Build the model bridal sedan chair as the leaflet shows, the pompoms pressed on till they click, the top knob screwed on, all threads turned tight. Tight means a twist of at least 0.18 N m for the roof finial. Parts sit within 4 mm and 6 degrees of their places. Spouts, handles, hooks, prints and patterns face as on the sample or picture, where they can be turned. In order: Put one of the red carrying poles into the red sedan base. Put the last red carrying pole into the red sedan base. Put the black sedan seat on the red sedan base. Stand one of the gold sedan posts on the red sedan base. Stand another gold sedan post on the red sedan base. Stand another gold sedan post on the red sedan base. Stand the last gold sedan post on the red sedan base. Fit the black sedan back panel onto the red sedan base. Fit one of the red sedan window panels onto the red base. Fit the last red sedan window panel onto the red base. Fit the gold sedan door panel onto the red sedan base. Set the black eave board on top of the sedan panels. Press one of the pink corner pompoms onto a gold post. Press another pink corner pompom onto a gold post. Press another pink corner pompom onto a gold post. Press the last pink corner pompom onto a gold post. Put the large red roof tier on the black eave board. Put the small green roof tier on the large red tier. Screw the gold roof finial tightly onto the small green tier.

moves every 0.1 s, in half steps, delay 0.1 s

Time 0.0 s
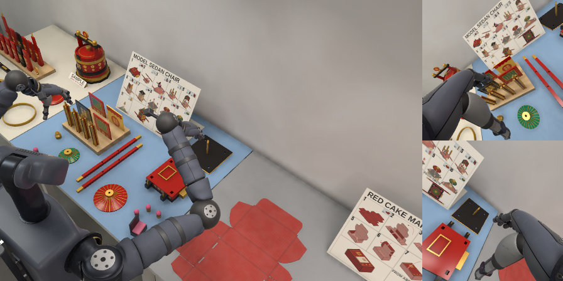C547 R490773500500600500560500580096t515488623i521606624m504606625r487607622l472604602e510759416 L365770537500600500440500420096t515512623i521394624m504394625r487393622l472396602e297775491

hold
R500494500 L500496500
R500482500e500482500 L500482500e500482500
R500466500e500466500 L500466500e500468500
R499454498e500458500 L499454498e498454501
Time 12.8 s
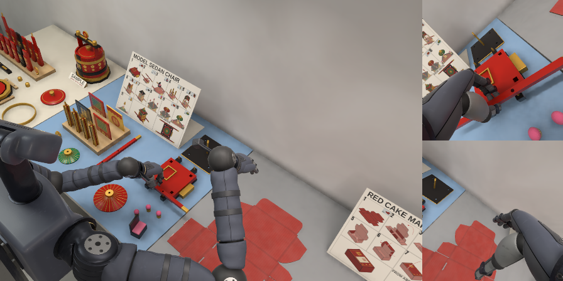C547 R532748442500600500564500577096t515488623i521606624m504606625r487607622l472604602e524740354 L461824490500600500437500423010t515467624i524442625m507442625r490458556l478459551e369803472

L500510500
L500508500
L500508500t503486496r500499499l500500499
L500510500
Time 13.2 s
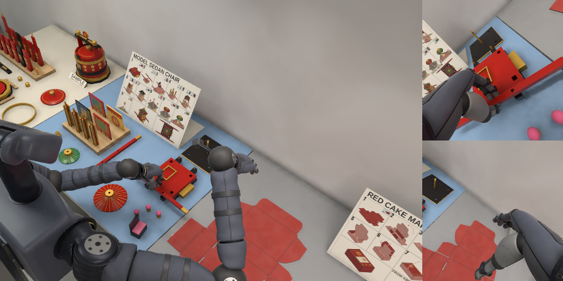C547 R532748442500600500564500577096t515488623i521606624m504606625r487607622l472604602e524740354 L461826490500600500437500423010t516467624i524442625m507442625r490458556l478459551e369804472

L500510500
L500510500
L498510501
hold
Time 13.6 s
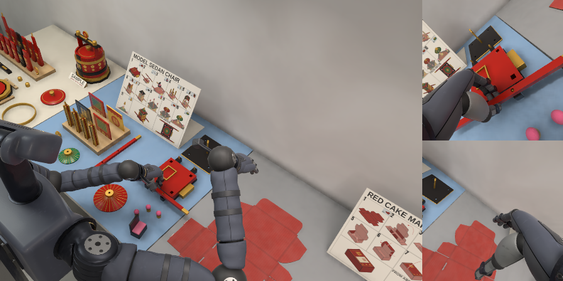C547 R532748442500600500564500577096t515488623i521606624m504606625r487607622l472604602e524740354 L461828490500600500437500423010t516466624i524442625m507442625r490457555l478459551e368804472

hold
L500504500
hold
Lt501489496i499506498m499505498
L500502500t500496499i500502499m500502499
L500500500t500501500i500499500m500499500
Lt500502500i500498500m500498500
Lt500503500i500497500m500497500
Lt500504500i500496500m500496500
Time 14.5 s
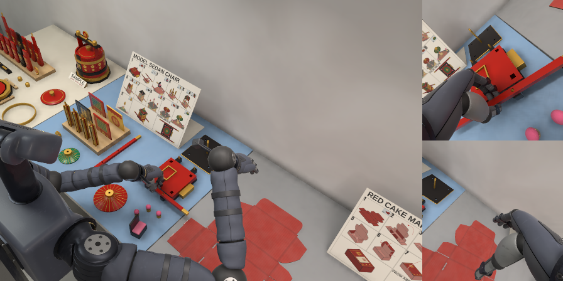C547 R532748442500600500564500577096t515488623i521606624m504606625r487607622l472604602e524740354 L462828490500600500437500423014t516469624i524441625m507440625r490457555l478459551e368804472

Lt500506500i500492500m500492500r500501504l501501504
Ll500501503
Li500494501r500502506l501502505
L500496500t500502500i499494501m500497501r500501503l500501503
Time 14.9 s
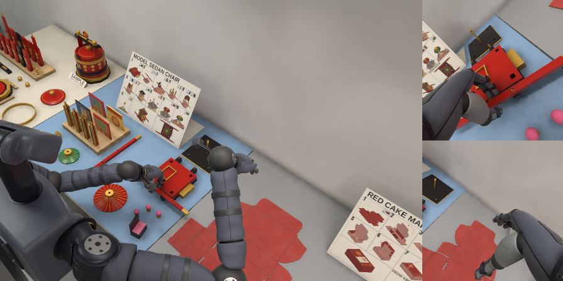C547 R532748442500600500564500577096t515488623i521606624m504606625r487607622l472604602e524740354 L461828489500600500437500423027t516475624i524434625m507433625r490458559l478460554e368804472

L500478500t499505500i499490501m500495501
L499460502500498500500i500494500r500500502l500500502
L487456512500488500500t500503500i500498500m500497500
L473462522500476500500r500500502l501500502
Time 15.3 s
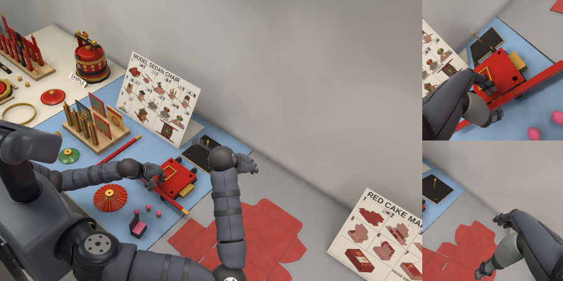C547 R532748442500600500564500577096t515488623i521606624m504606625r487607622l472604602e524740354 L461823490500600500438500421038t515479624i524425626m507428626r490459563l478461557e370803473

L463476531500468500500i500501500r500500502l501500502
L456490537500464500500r500500502
L455498540500464500500
L454502538501464502500e486500502
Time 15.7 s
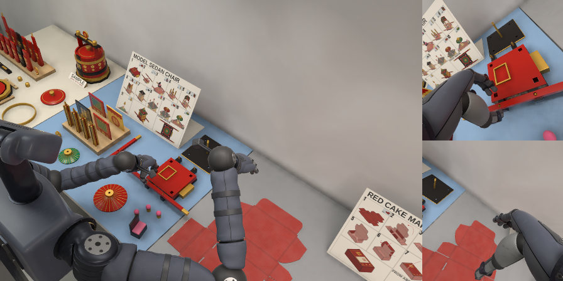C547 R532748442500600500564500577096t515488623i521606624m504606625r487607622l472604602e524740354 L453818497501600500459500409038t515479624i523426626m507427625r490459565l479461559e368804472

L454504538501464502500
L455504540500464500500
L455506540500464500500
L454504538501464502500
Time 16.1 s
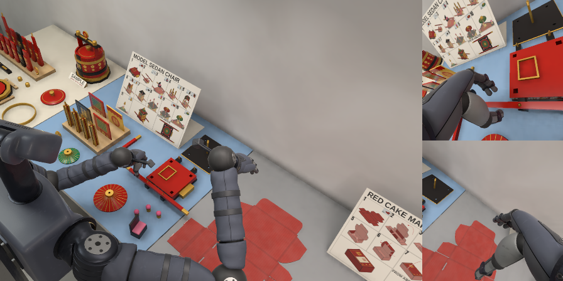C547 R532748442500600500564500577096t515488623i521606624m504606625r487607622l472604602e524740354 L443819506501600500486500401038t515479624i524426626m507427625r490459565l479461559e365804472

L456504537501464502500
L457504539500464500500
L455504540500464500500
L454504538500464500500e493498506
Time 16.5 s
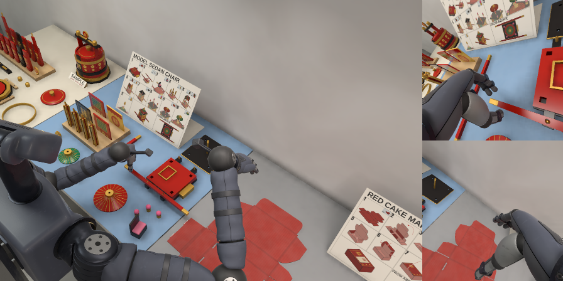C547 R532748442500600500564500577096t515488623i521606624m504606625r487607622l472604602e524740354 L433820514500600500513500401038t515479624i524426626m507427625r490459565l479461559e364805471

L456504537501464502500
L457504539501464502500
L457504539500464500500
L455502540502464499500e515506481
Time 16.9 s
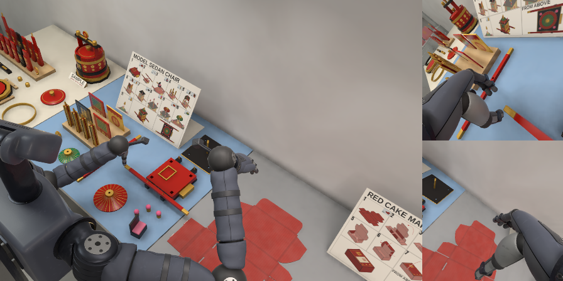C547 R532748442500600500564500577096t515488623i521606624m504606625r487607622l472604602e524740354 L423821523500600500540500408038t515479624i524426626m507427625r490459565l479461559e364804472

L454506538500464500500e527510470
L456510535501464502500e527508478
L458514535501466502500e518502491
L462518534500468500500e512498499
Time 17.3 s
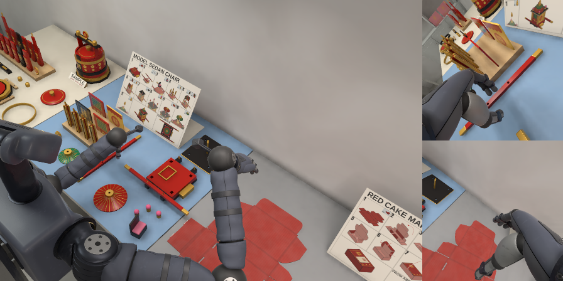C547 R532748442500600500564500577096t515488623i521606624m504606625r487607622l472604602e524740354 L413822531500600500564500423038t515479624i524426626m507427625r490459565l479461559e369806468

L470524527500472500500
L480526516501480502500
L491516507502490501500
L498506501
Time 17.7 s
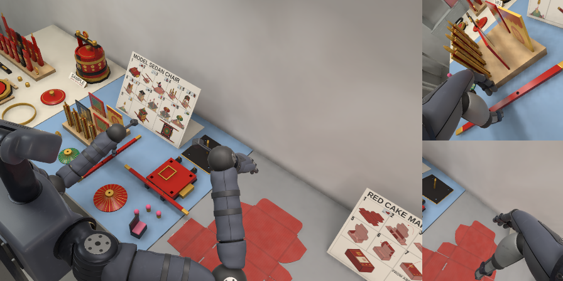C547 R532748442500600500564500577096t515488623i521606624m504606625r487607622l472604602e524740354 L407828536500600500577500436038t515479624i524426626m507427625r490459565l479461559e370805468

L500500500500500500500
hold
L500502500t500496500i500505500m500505500
L500512500t500495500i500506500
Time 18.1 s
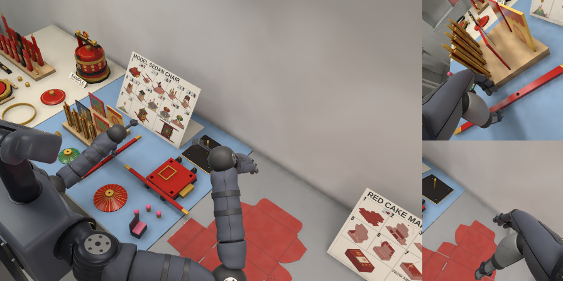C547 R532748442500600500564500577096t515488623i521606624m504606625r487607622l472604602e524740354 L407828536500600500577500436036t515479624i524428626m507428625r490459565l479461559e370805468

L500524500t500495500i500506500m500505500
L500532500499502498500t500496500i500507500m500505500
L500534500t500496500i500507500m500505500
L500526500500500500500t500496500i500507500m500506500
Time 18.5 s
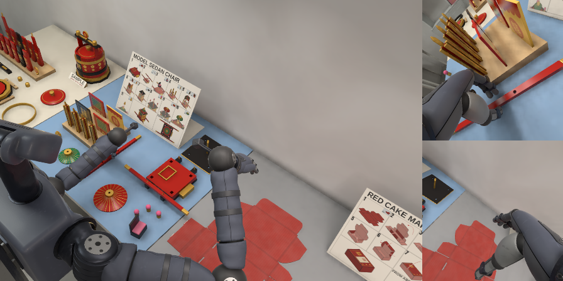C547 R532748442500600500564500577096t515488623i521606624m504606625r487607622l472604602e524740354 L407834536501600500576499435022t515473624i524437626m507435626r490459565l479461559e369806466

L500518500t500495500i500507500m500506500
Lt500495500i500507500m500506500
L500502500t500495500i500507499m500506500
Lt499500500i500503499m500506500
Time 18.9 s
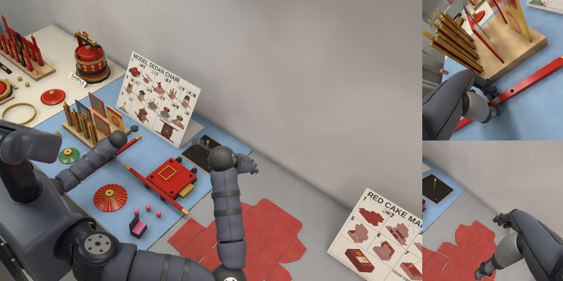C547 R532748442500600500564500577096t515488623i521606624m504606625r487607622l472604602e524740354 L407836536500600500576500436012t515469625i524443626m507442626r490459565l479461559e369807465

Lt500496499i499504499m500502499
Lt501489497i499506498m499502498r500500499l500500499
Lt501483495i498508497m499504497r500500497l500500497
Lt501483495i498509497m499506497l501500497
